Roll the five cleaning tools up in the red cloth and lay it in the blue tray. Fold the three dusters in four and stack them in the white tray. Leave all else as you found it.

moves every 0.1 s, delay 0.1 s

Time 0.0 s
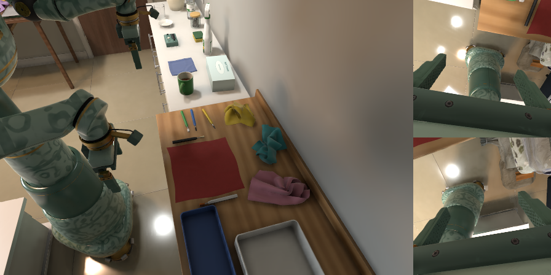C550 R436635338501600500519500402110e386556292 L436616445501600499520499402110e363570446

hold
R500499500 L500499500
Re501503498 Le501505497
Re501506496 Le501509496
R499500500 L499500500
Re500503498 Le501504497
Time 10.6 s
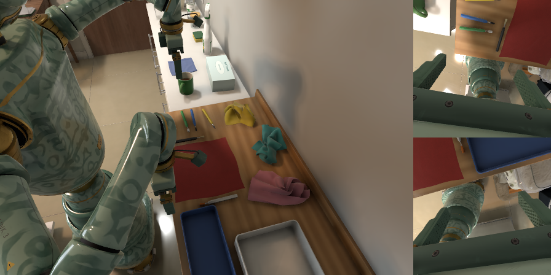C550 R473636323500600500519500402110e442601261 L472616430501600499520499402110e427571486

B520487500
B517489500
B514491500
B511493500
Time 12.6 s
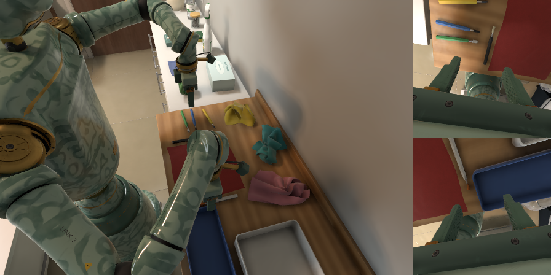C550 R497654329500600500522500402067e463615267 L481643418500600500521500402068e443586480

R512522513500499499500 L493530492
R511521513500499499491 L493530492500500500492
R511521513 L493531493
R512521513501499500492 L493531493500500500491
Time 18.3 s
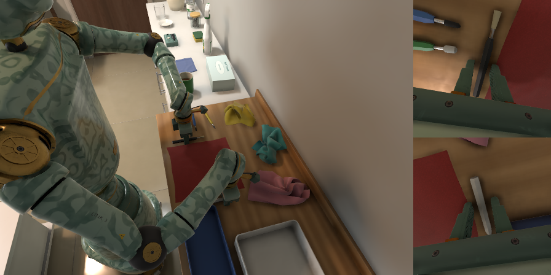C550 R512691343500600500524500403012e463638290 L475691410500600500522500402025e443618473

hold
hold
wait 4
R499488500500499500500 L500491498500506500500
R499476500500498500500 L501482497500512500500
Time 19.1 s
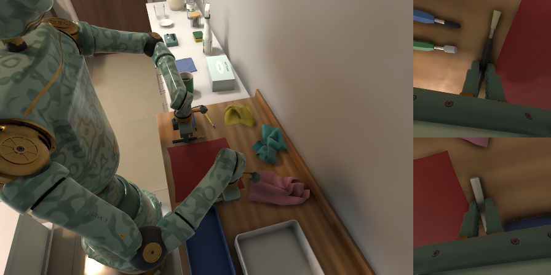C550 R512690343500600500524500403012e463638290 L475690410500600500522500402012e443618473

R499473500500498500500 L501481495500514500500
R499475500500498500500 L501484494500514500500
R499480500500497500500 L502487493500514500500
R499485500500496500500 L502491492500514501500
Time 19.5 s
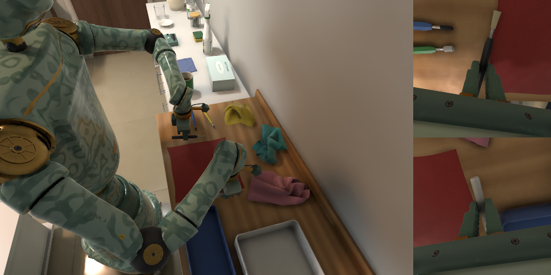C550 R511680343500600500527500404012e465633288 L475683408501600500502500400012e445614472

R498490500500491501500 L503496490500515501500
R498493499500485501500 L504499487499517500500
R498495499500483500500 L505500483499518499500
R497495500500483500500 L506500481500518499500
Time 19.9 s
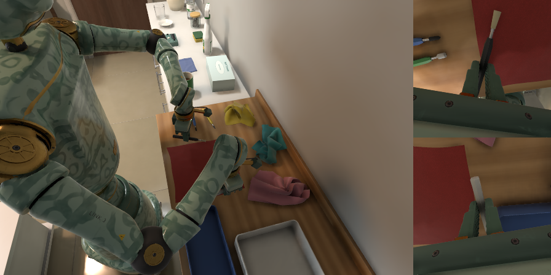C550 R511675343500600500544500410012e467631287 L477681403500600500475500403012e448614467

R497495499500482500500 L506500478500518500500
R497495499500482500500e498503500 L506500477500518500500
R497496500500482500500 L506501476500519500500
R496496500500482500500 L506501477500519500500
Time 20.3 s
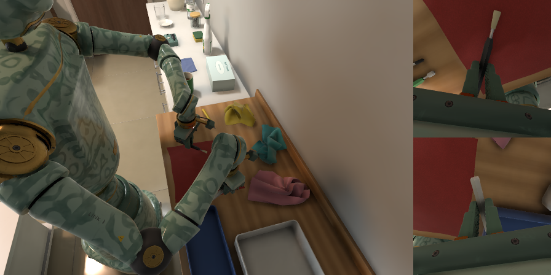C550 R510673343500600500564500423012e466631286 L479681394500600500452500412012e451615460

R496496499500483500500 L506500478500518499500
R496496499500483500500 L506500480499517499500
R496497499500482500500 L505501483499518500500
R495497499500482500500 L504502487500518500500
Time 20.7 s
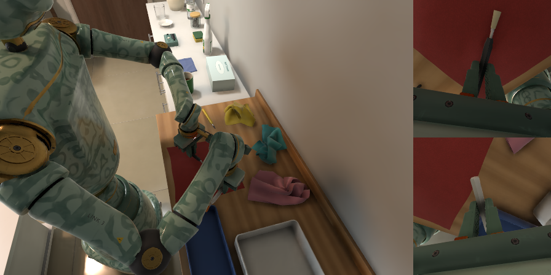C550 R508671343500600500582500443012e466631286 L482682384500600500429500429012e453617450

R495497499500483500500 L503503490500517500500
R495497499500483500500e497504500 L502504491500517500500
R495498499500482500500 L502506493500517499500
R494499499500482500500 L502508494500517499500
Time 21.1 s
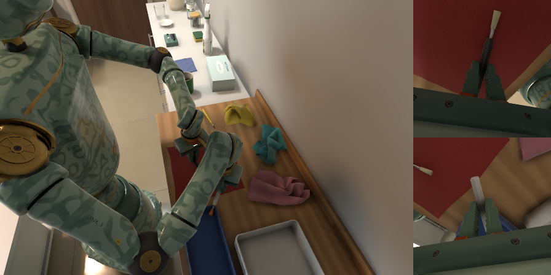C550 R506670342500600500595500467012e465632285 L484683379499600500413499451012e453619444

R494498499500483500500 L501509496499517500500
R494498499500483501500 L500508498499515500500
R494499499500482501500 L500506499500509500500
R493499499500482500500 L499506499
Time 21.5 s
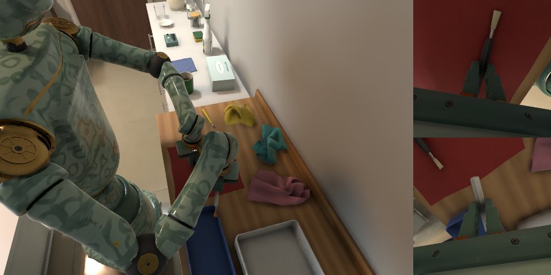C550 R504670342500600500600500498012e464633284 L484687378500600500403500476012e452622442

R493499498500482500500e496505499 L499506499
R493499498500484500500 L500505500
R496499500500490500500
hold
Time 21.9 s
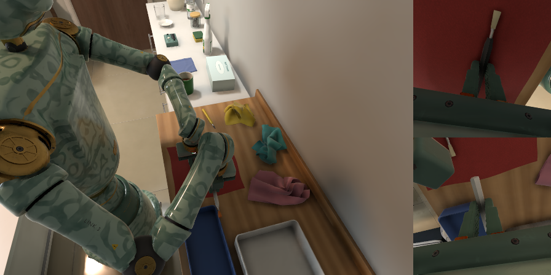C550 R501670341500600500598500521012e462634283 L485690377500600500403500477012e452623441

hold
hold
L499500500500500500510
L499500500500500500507
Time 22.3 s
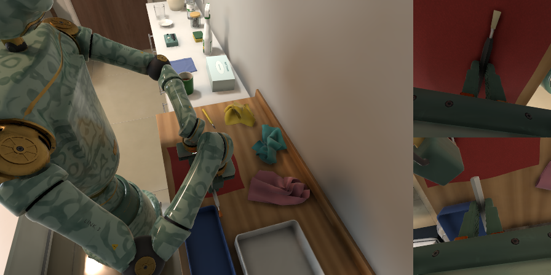C550 R501669341500600500597500524012e462634283 L485690377500600500403500477012e452623441

hold
hold
hold
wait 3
R499500500 L499490502
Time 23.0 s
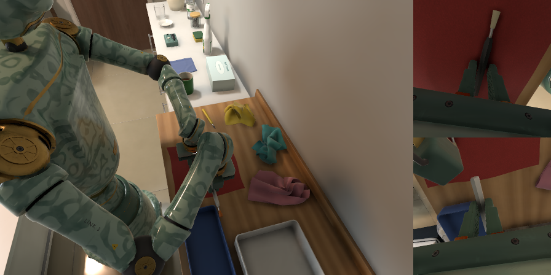C550 R501669341500600500597500524012e462634283 L484690377500600500403500477019e452623441

L499481503
R498500501 L499481505
R498501502 L498486507500500500503
R498501502 L497491512
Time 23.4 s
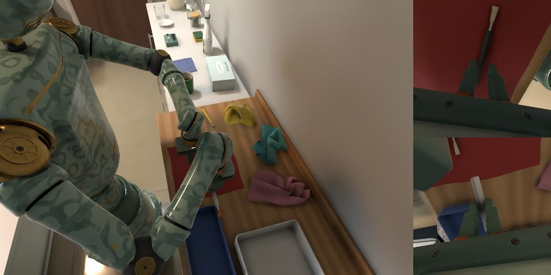C550 R500670341500600500597500524012e462635283 L484683379500600500403500477019e453620444

R498501503 L495495518500499500500
R497501505 L494497526500498500500
R496502509 L492497532
R495503514 L491497538500499501500e487500535
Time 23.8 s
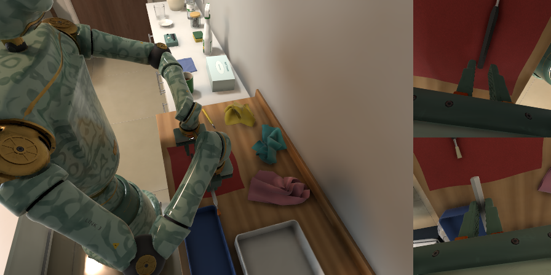C550 R499671343500600500597500524012e462635284 L482681388501600500403500475022e452618452

R493504518 L490498543500498501504
R491504522 L489498546
R490505525 L489498547500499500500
R490506527e501508521 L489499547500499500500
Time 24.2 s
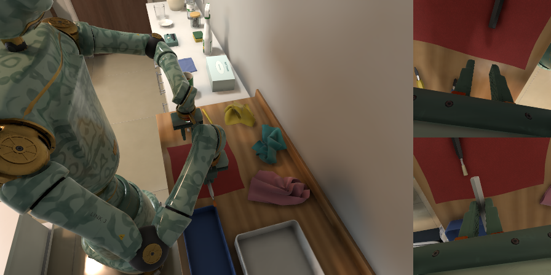C550 R497673352500600500597500524012e463636290 L478680408500600499404500473026e445617469

R490506529e501509523 L489499545501498501503
R489507529e501508523 L490499541501498501500
R489507528e500507523 L492499536
R490507528e498506523 L493499530500499500500
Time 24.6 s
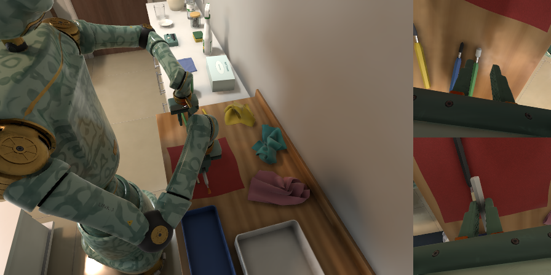C550 R492676365499600500597501524012e464640299 L474680427500600500404500471029e434615485

R491507526e497506523 L494500523500498500500
R491508523 L496502517
R493508520 L497505512
R495507515 L498509510
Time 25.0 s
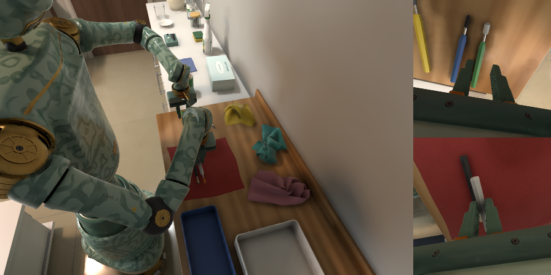C550 R489680376499600500597501524012e463642310 L472680436500600499405500469029e427614492

R496507511 L498511508
R497507507 L498511506
R498506504 L498511504
R499506502500500499500 L499511501
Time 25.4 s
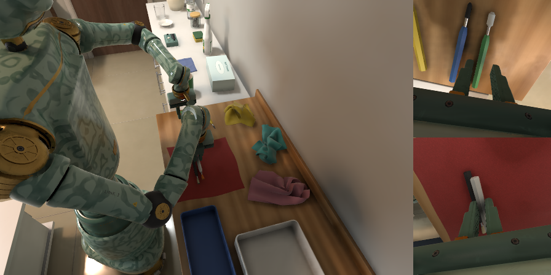C550 R487683380499600500597501524012e462644314 L471685440500600500405500469029e424616493

R499507502 L500509500
R499508501 L499508500
R500507501 L499508500
hold
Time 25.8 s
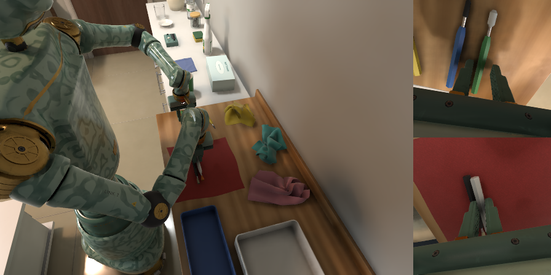C550 R487686381500600500597500524012e460646315 L471690440500600500405500469029e423618492

hold
hold
L500500500
R499500500 L500500500500500500471
hold
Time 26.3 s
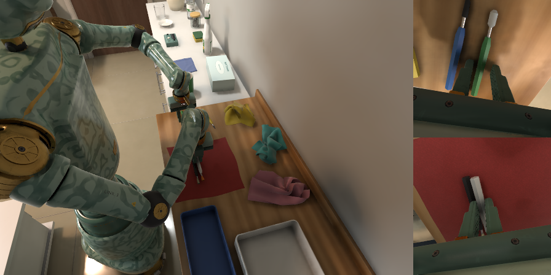C550 R487687381500600500597500524012e460646316 L471690440500600500405500469029e423619492

R499500500500500500510
R500500500500500500507
hold
hold
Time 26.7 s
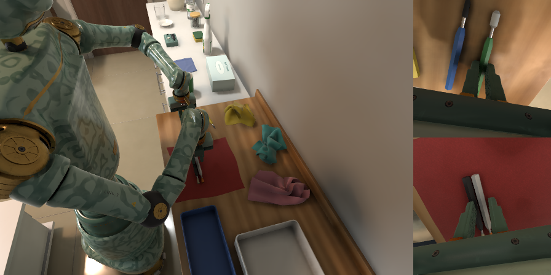C550 R487687381500600500597500524022e460646316 L471690440500600500405500469012e423619492

hold
hold
hold
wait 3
R500491496 L500489498
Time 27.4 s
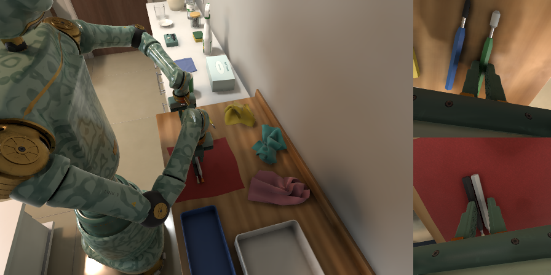C550 R487687381500600500597500524019e460646316 L471690440500600500405500469012e423619492

R500483492 L501480496
R500482489 L501480494
R500486488500500500503e505495489 L501485492
R500489486e503497488 L502491487
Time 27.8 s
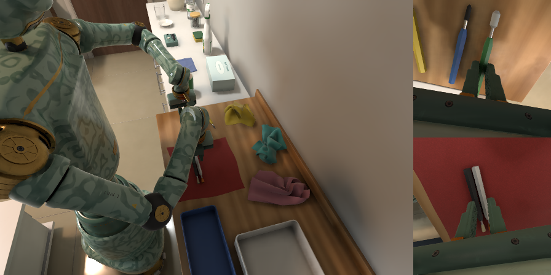C550 R487682378500600500597500524019e462644312 L471684438500600500405500469012e424616492

R498492485500500501503 L503497483500501500500
R497494482 L504499477500502500500
R496495480 L504500471
R494496478 L505499466500501500500
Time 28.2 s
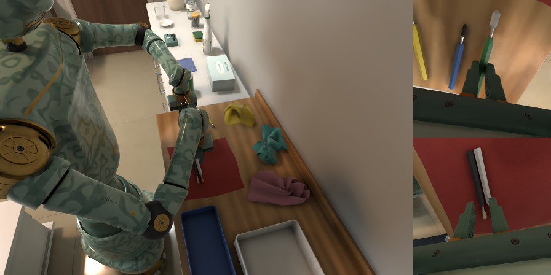C550 R486678372500600500597500524023e463642306 L473682431500600500404500471012e430616488

R492496477500500500505 L506499462500501500500
R491496475 L506499459500502499500
R490496473e493498473 L506499458500502499500
R488497470e490498472 L507499457
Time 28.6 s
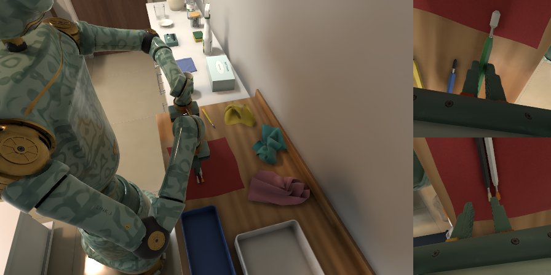C550 R483676361501600501597499524028e462640295 L475682415500600500404500473012e440618477

R487498469499501501504e489496469 L507499457500501500500
R486498467e487495467 L506499459
R485498465 L505500462500502499500
R484499463500500500500 L505500466
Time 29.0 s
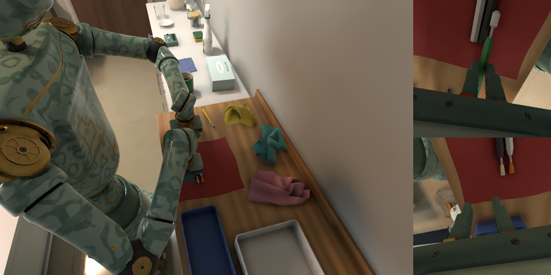C550 R478675348500600500597500523032e457639281 L478682396500600501403500474012e449619461

R485499464 L505499470499501500500
R490500477 L504499477499501500500
R496500493500500501503 L502499483
L502501489500501499500
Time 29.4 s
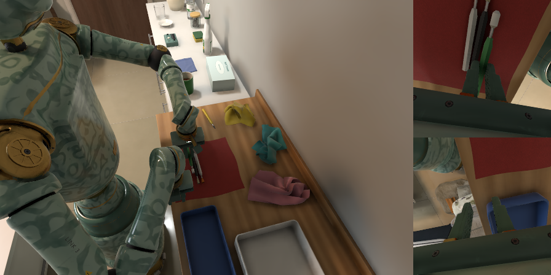C550 R472675334500600501597499523032e448636267 L480682382500600500403500476012e452619449

L502503493
L500506494
L500508495
L500509496
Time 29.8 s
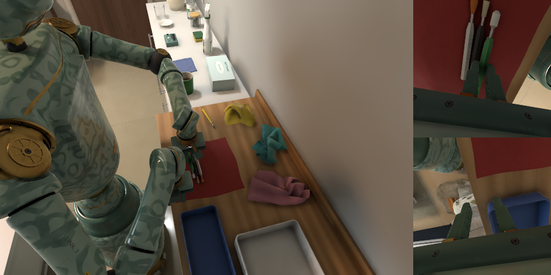C550 R471675334500600501597500523035e448636267 L481683379500600500403500477012e453620445

L500509498
L500506499
hold
hold
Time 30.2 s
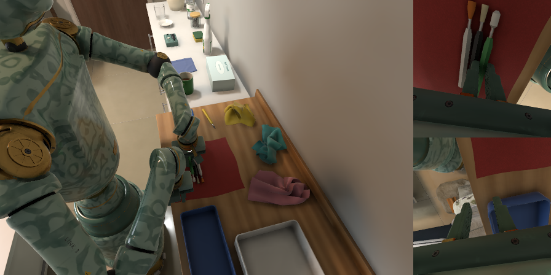C550 R472675334500600501597500523035e448636267 L481687377500600500403500477012e452622443

hold
L500499501500500500510
L500499501500500500507
hold
hold
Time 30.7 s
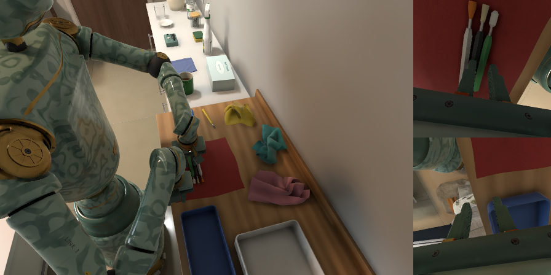C550 R472675334500600501597500523035e448636267 L481687378500600500403500477019e452622443

hold
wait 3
L499492501
L499485503
L499485505
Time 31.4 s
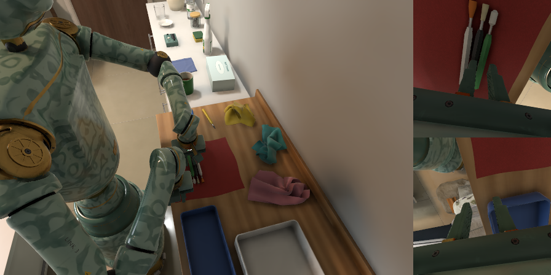C550 R472675334500600501597500523035e448636267 L481684378501600500403501477019e453620444

L499489507500500501503
L499494513
L500496518
L500498526500501500500
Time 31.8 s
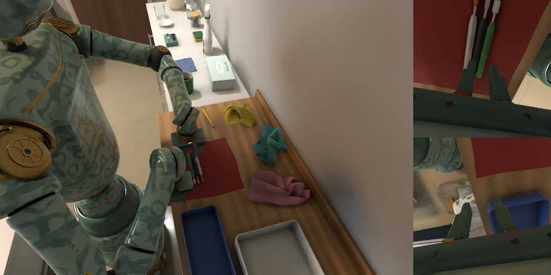C550 R472675334500600501597500523035e448636267 L481681382500600500403500477022e453618448

L499499533
L499499540e487502534
L499498544500500500504
L499499547
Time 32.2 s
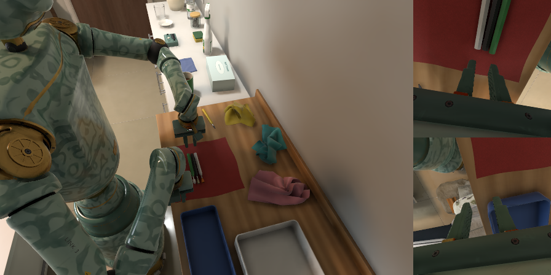C550 R472675334500600501597500523035e448636267 L481680398500600500402500478024e449618460

L499499548500501501500
L499499547
L500500546500501501503
L500500543
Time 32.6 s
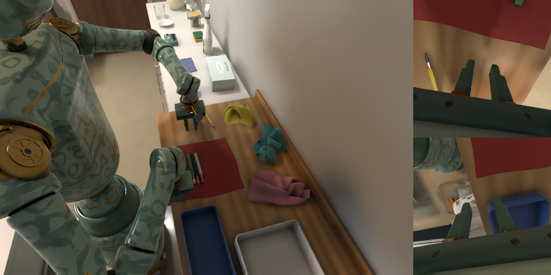C550 R472675334500600501597500523035e449636267 L481680419500600499402500479029e440617476

L499499538
L499499530
L499500524
L499502517
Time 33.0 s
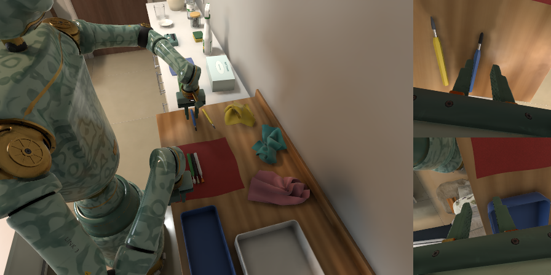C550 R471675334500600501597500523035e449636267 L481680435499600499402499480029e432615486

L499505512
L499509510
L499511509
L499511507
